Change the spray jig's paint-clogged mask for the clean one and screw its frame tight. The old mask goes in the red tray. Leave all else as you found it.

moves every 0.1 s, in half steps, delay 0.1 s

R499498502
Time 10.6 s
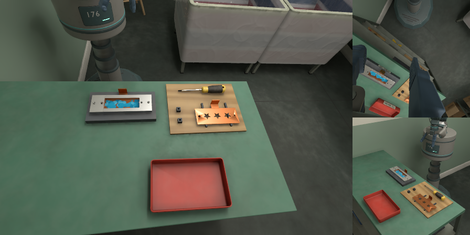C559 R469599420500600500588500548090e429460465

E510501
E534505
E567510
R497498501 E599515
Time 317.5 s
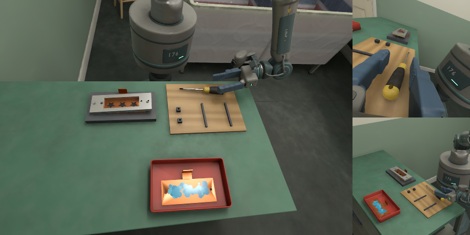C559 R554636378404527491490500600050e573540417

hold
hold
R500510500500508500500
R502524498500516500500
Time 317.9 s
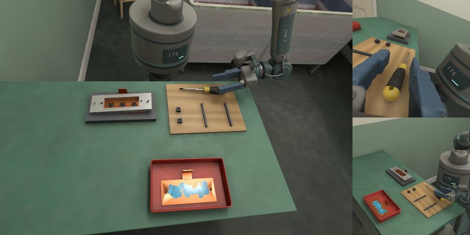C559 R553636378404527491491500600050e573540416

R500536498500516500500
R500540500500510500500
R498534502
R498522502
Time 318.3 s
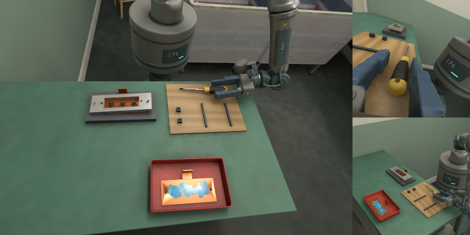C559 R554644378404526501501500600050e574548412

R498510498
R498502496
hold
hold
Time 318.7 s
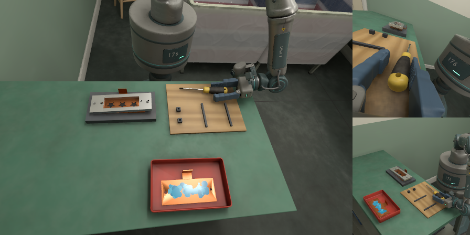C559 R554647377404526501501500600050e575551411

R498498500500500500460
R498498500500500500460
R496498500500500498460
hold
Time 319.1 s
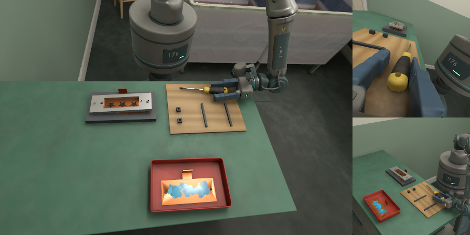C559 R554647377404527501501500600042e575552411

R498496502500500500468
hold
hold
hold
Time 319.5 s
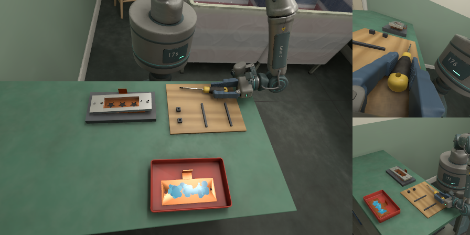C559 R554647377404527501501500600031e575551411

R496480500
R496460498
R486434490498506492500
R472416480498512484500
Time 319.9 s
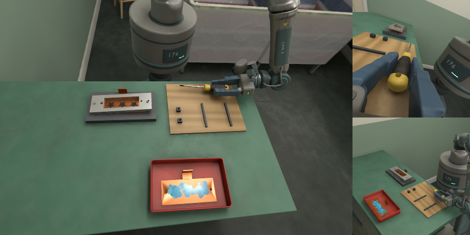C559 R554641377404527501501500600031e574548412

R449420463497522470500
R431434448494530462500
R418444444492532459500
R412446448489532457500
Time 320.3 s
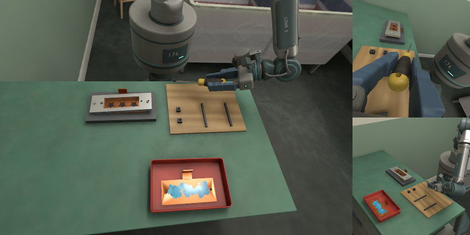C559 R542626367415550516519501598031e557529409

R407446454484532459500
R403450456481532460500
R400454461479532461500
R397456468478532462500
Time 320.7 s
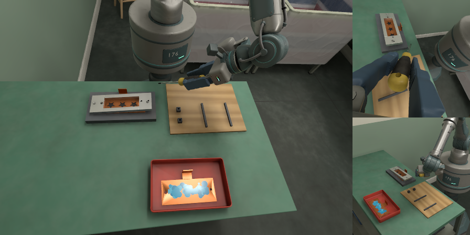C559 R521615357441576527543502590031e531512409

R396458476476530463500
R395462482472530466500
R396466487470532467500
R398470494468532469500
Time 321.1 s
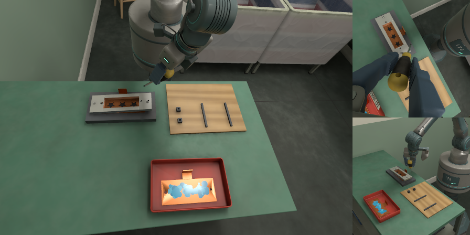C559 R498607351471593521564503577031e509500418

R401474501466532471500
R404476507466532475500
R410482510466534478500
R420488510466540482500
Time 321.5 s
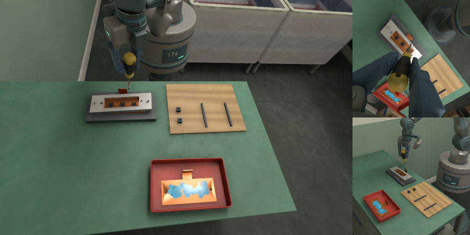C559 R476602351495600501581504558031e495492431

R435492508470548487500
R448494504476558494500
R465498496487574499500
R477500487496588501500
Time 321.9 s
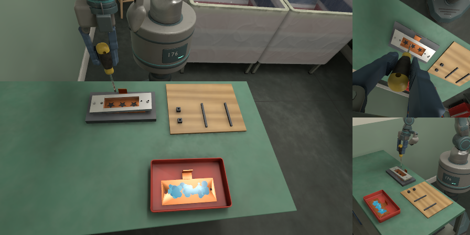C559 R462601352500598481598504520031e490489441

R480502481498596502500
R479502481498600502500
R477500481498602500500
R475500483500602500500
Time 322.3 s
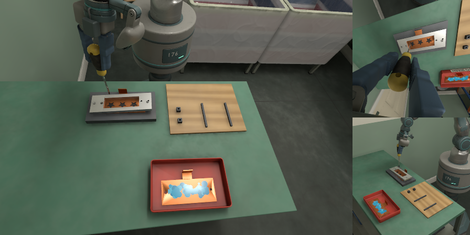C559 R458602347486598485587504450031e490490437

R471500484501600502500
R470500485500600503500
R467500488498602503500
R467500491497602501500
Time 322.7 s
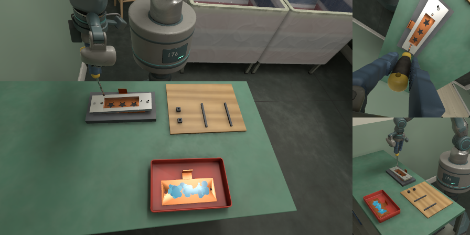C559 R451603343480598499528505404031e488495427

R467500493498602502500
R466502496500600502500
R467502498500600502500
R468500500500600500500
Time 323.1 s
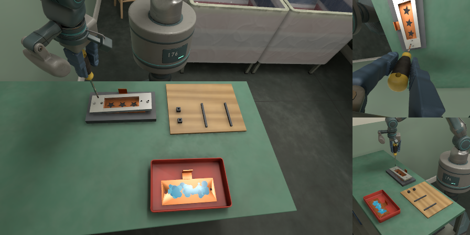C559 R444604341484598513454504411031e483502417

R472500501498592501500
R476500504499580501500
R484500505500564503500
R488500505502548501500
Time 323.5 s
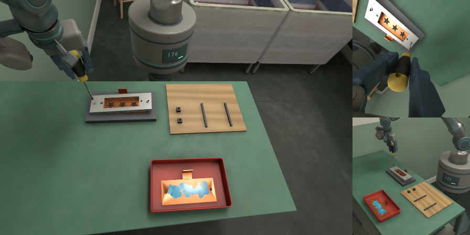C559 R438604341495598520409504458031e476508411

R494506504500530500500
R497512503500514500500
R501508504500504500500
hold
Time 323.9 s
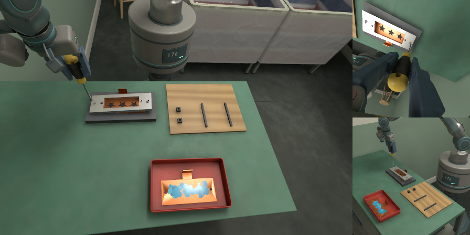C559 R436607341499598521403504477031e473510410

hold
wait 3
R503496503
hold
hold
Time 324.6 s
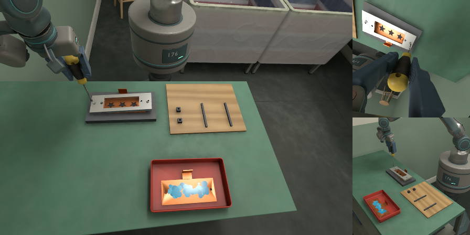C559 R437607342499598521403504476031e473510410

R501498504
hold
R501498504
R503502503500502500500
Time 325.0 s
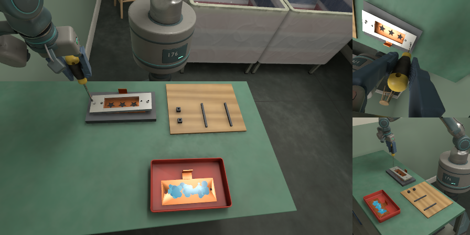C559 R437607342499598521403504476031e473510410

R505506505
R505508505502500500500
R503508505
R501508502
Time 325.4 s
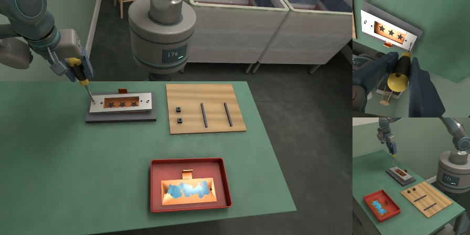C559 R437609342499598522403504477031e473510409

R501506504
R501506504
R501496502
R501496502
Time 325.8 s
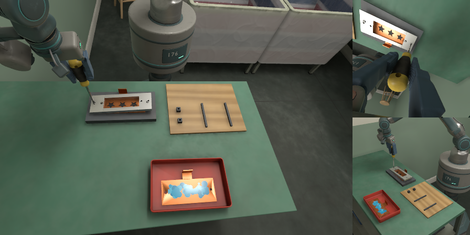C559 R437610342499598521403504477031e473510409

hold
hold
hold
hold
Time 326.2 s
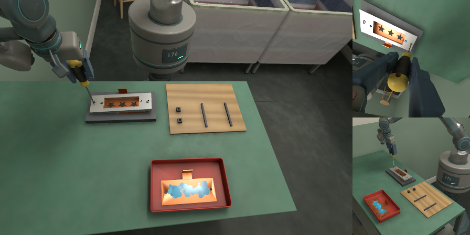C559 R437610342499598522403504477031e473510409

hold
hold
hold
hold
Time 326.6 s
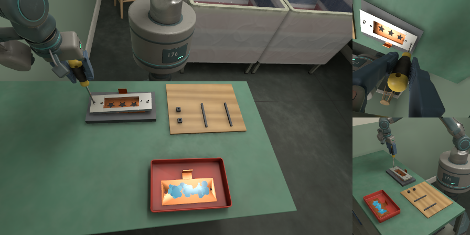C559 R437610342499598522403504477031e473510409

hold
hold
hold
hold
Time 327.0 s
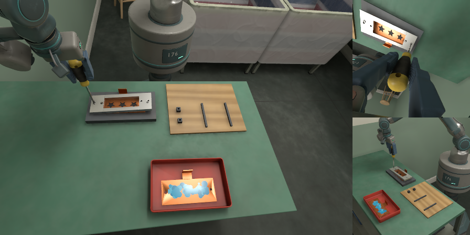C559 R437610342499598522403504477031e473510409

hold
hold
hold
hold
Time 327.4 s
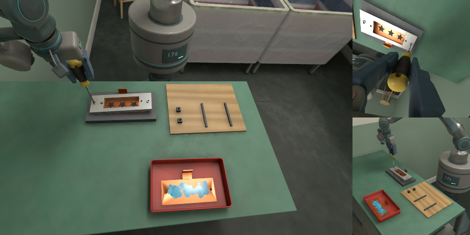C559 R437610342499598522403504477031e473510409

R507500498499452498500
R514504493499402498500
R520504493499384497500
R519504496501384496500
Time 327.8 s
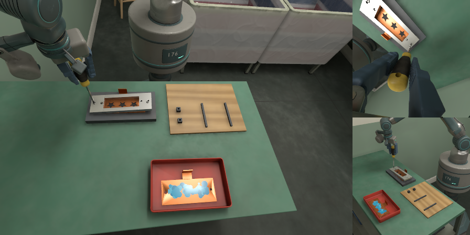C559 R439610341489598518423504436031e476509410

R516504502502382496500
R516504507501382497500
R514502510501384497500
R513502513502384498500
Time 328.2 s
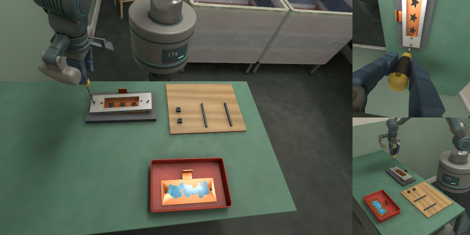C559 R442610340479598504500504400031e482503416

R510502513502384498500
R509502516503388499500
R507502516503394499500
R503502517503400500500
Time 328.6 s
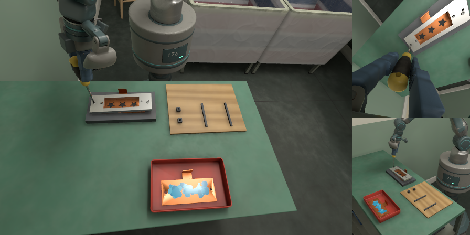C559 R444610343483598486576504435031e484497426

R501502516502402499500
R498502516502404499500
R496502515502404501500
R495502514502400502500
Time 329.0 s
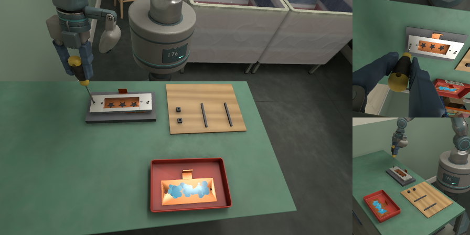C559 R444610346496598478600504502031e481495431

R492502513502398500500
R488502511502394501500
R488502509502388501500
R488502505500384500500
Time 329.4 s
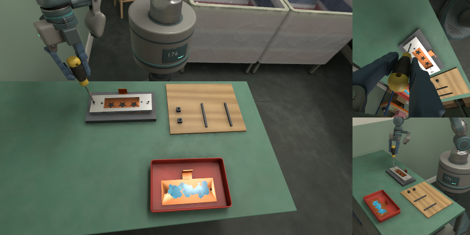C559 R442610347512598482569504572031e476497429

R487502502498382501500
R489502501498382501500
R492500500498386500500
R496500502500422500500
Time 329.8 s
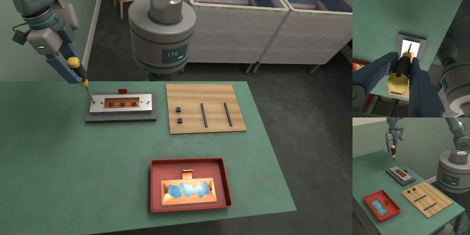C559 R439610347521598498488505599031e470502422

hold
R502500505500494500500
R502500505
hold
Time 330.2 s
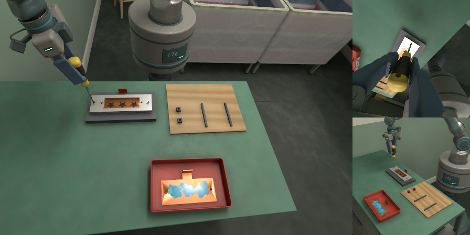C559 R439610347521598502465506593031e469505419

hold
hold
hold
hold
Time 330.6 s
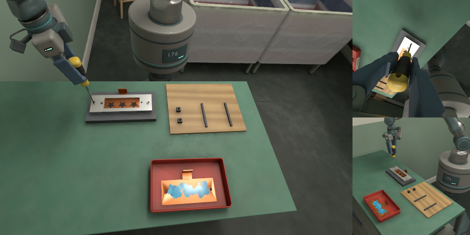C559 R439610347521598502465505593031e469505419

hold
hold
hold
hold
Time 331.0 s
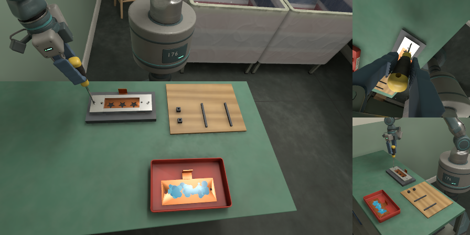C559 R439610347521598502465505593031e469505419

hold
hold
hold
hold
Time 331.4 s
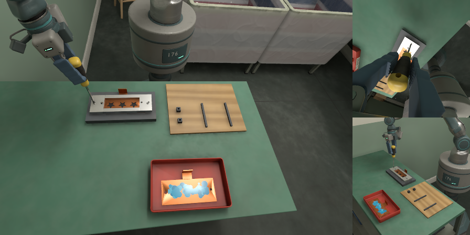C559 R439610347521598502465505593031e469505419

R501492503
R503488503500510500500
R510486508500550500500
R517492512500592500500
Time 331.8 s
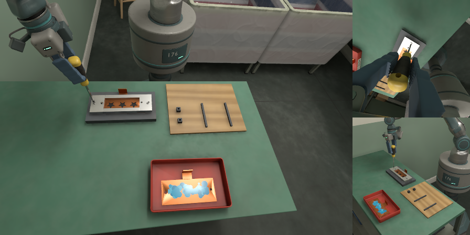C559 R439609347521598501472505596031e469504419

R521494508500612502500
R520496500500616502500
R517496494500616500500
R514496491500616500500
